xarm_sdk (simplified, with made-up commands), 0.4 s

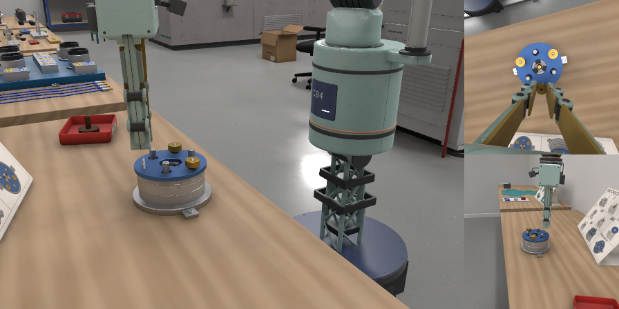R 875 422 982, -1 -1 -100, 38 92 -1, 24. Camera 1084 1135 1231, -44 -82 -37, -88 48 -1
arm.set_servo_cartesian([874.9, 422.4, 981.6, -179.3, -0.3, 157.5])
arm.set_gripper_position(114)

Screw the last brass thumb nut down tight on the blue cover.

arm.set_servo_cartesian([876.6, 426.0, 971.7, -179.8, -0.1, 179.4])
arm.set_gripper_position(73)
